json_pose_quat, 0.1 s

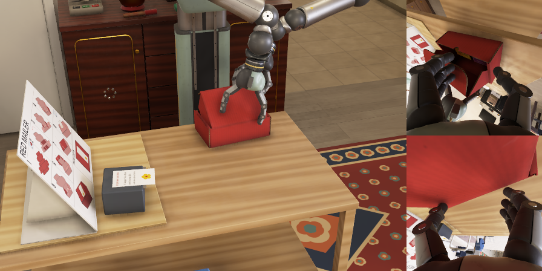R 590 -4 104, 14 -27 -95, 34 92 -21, 105, tips 0 -62 144, 23 61 147, 0 60 147, -23 60 147. L 428 63 109, 51 -52 -68, 17 84 -52, 75, tips 0 47 145, 23 -45 146, 0 -46 147, -23 -46 146. Base. Camera 2075 -401 934, -85 15 -51, 19 98 -2
{"right": {"position": [0.590, -0.004, 0.104], "rotation": [0.091, 0.163, 0.975, -0.122], "gripper": 0.105, "thumb": [0.000, -0.062, 0.144], "index": [0.023, 0.061, 0.147], "middle": [0.000, 0.060, 0.147], "ring": [-0.023, 0.060, 0.147]}, "left": {"position": [0.428, 0.063, 0.109], "rotation": [0.280, 0.004, 0.917, -0.285], "gripper": 0.075, "thumb": [0.000, 0.047, 0.145], "index": [0.023, -0.045, 0.146], "middle": [0.000, -0.046, 0.147], "ring": [-0.023, -0.046, 0.146]}, "base": [0.000, 0.000, 0.000]}

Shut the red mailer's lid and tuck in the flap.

{"right": {"position": [0.588, -0.005, 0.104], "rotation": [0.090, 0.164, 0.975, -0.119], "thumb": [0.000, -0.062, 0.145], "index": [0.023, 0.060, 0.147]}, "left": {"position": [0.430, 0.064, 0.103], "rotation": [0.278, 0.008, 0.917, -0.286], "middle": [0.000, -0.045, 0.147]}}
